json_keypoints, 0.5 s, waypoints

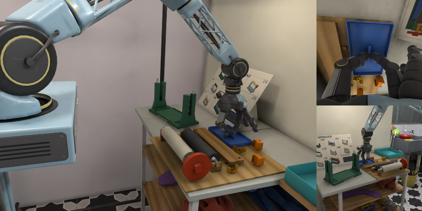R 780 266 38, 7 0 -100, 100 4 7, 0, tips 0 -12 175, 30 110 168, 0 10 177, -30 110 168. Camera 203 -541 471, 28 90 -33, 96 -29 3
{"arm": {"points": [771.8, 266.5, 157.7, 770.4, 265.9, 37.3, 790.3, 266.7, 38.7], "thumb": [0.0, -12.1, 174.9], "index": [30.3, 110.1, 168.4], "middle": [0.0, 9.7, 177.3], "ring": [-30.3, 110.1, 168.4]}}

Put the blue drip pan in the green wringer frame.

{"arm": {"points": [772.0, 266.8, 170.5, 770.6, 266.2, 50.1, 790.5, 267.2, 51.5], "thumb": [0.0, 16.1, 159.1], "index": [30.3, 99.3, 174.9], "middle": [0.0, -32.9, 148.2], "ring": [-30.3, 99.3, 174.9]}}
